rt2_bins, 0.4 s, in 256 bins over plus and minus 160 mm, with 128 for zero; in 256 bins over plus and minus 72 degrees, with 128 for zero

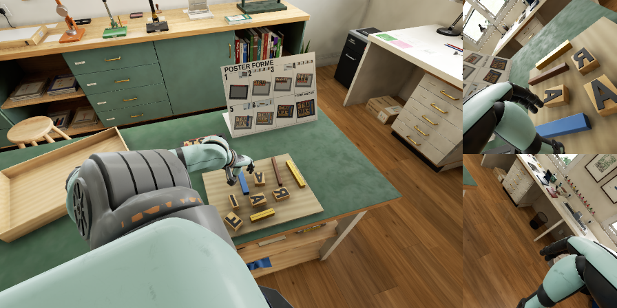R 413 -224 1062, 0 0 -100, 100 0 0, 81, tips 13 -10 103, 18 89 104, 3 90 105. L 284 465 869, -1 2 -100, -98 -19 0, 57, tips 13 -5 105, 18 -74 105, 3 -74 105. Base. Head 61 46. Camera 48 71 1476, 31 61 -73, 88 -48 -3

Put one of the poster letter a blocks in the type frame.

0 128 128 128 128 128 128 0 128 128 128 128 128 128 128 128 128 136 70 128 127 128 96 76 128 128 128 128 128 128 128 128 128 128 128 128 128 128
